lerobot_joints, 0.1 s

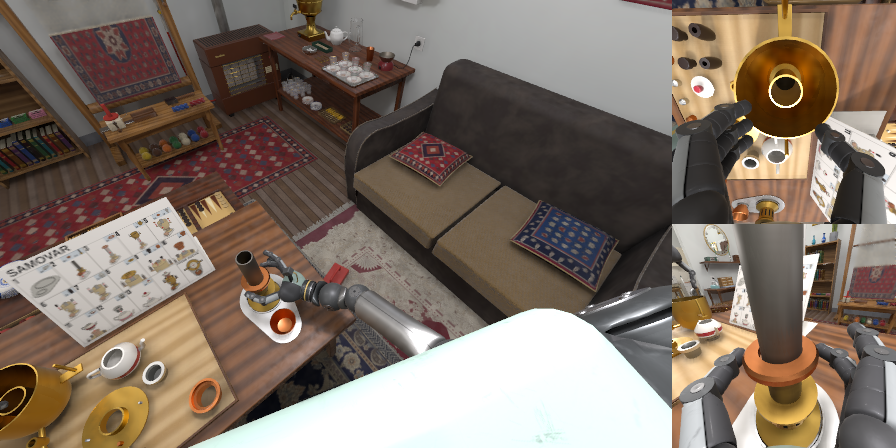R joints 5 6 -26 65 -31 19 85, 534 78 143, 58 81 -9, 82 -58 1, 79, tips 0 -53 145, 23 77 145, 0 43 146, -23 78 146. L joints 87 72 -123 62 -57 16 -81, 428 666 201, 0 -1 -100, 97 25 0, 73, tips 0 46 145, 23 -45 147, 0 -44 147, -23 -45 147. Torso joints 900. Base. Head -19 53. Camera 121 -25 877, 57 -20 -79, -33 -94 0
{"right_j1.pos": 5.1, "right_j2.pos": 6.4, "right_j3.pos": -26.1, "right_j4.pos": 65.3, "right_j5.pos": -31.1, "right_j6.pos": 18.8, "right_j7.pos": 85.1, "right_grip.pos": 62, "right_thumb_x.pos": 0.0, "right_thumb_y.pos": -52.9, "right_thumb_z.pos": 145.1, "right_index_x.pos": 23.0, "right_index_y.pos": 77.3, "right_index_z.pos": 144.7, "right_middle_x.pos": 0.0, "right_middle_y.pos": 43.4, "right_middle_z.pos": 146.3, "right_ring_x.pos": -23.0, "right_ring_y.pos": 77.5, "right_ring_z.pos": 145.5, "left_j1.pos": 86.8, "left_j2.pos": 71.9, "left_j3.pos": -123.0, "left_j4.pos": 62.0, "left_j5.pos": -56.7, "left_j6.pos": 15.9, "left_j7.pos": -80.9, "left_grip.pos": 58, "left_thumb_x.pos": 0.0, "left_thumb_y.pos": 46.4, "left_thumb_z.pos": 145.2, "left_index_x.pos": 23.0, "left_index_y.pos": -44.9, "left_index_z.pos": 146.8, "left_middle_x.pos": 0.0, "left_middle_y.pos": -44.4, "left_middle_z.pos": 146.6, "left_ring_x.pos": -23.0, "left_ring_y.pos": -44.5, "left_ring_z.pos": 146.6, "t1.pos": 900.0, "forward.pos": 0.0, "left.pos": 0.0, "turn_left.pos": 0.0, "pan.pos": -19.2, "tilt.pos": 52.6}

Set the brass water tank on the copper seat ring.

{"right_j1.pos": 5.1, "right_j2.pos": 6.4, "right_j3.pos": -26.1, "right_j4.pos": 65.3, "right_j5.pos": -31.1, "right_j6.pos": 18.8, "right_j7.pos": 85.1, "right_grip.pos": 51, "right_thumb_x.pos": 0.0, "right_thumb_y.pos": -39.7, "right_thumb_z.pos": 144.5, "right_index_x.pos": 23.0, "right_index_y.pos": 77.4, "right_index_z.pos": 144.6, "right_middle_x.pos": 0.0, "right_middle_y.pos": 23.7, "right_middle_z.pos": 143.7, "right_ring_x.pos": -23.0, "right_ring_y.pos": 77.4, "right_ring_z.pos": 145.6, "left_j1.pos": 82.2, "left_j2.pos": 69.7, "left_j3.pos": -122.6, "left_j4.pos": 55.8, "left_j5.pos": -53.7, "left_j6.pos": 19.3, "left_j7.pos": -78.0, "left_grip.pos": 58, "left_thumb_x.pos": 0.0, "left_thumb_y.pos": 46.8, "left_thumb_z.pos": 145.2, "left_index_x.pos": 23.0, "left_index_y.pos": -45.0, "left_index_z.pos": 146.3, "left_middle_x.pos": 0.0, "left_middle_y.pos": -45.4, "left_middle_z.pos": 146.6, "left_ring_x.pos": -23.0, "left_ring_y.pos": -44.5, "left_ring_z.pos": 146.6, "t1.pos": 900.1, "forward.pos": 0.0, "left.pos": -0.1, "turn_left.pos": 0.0, "pan.pos": -19.2, "tilt.pos": 52.6}
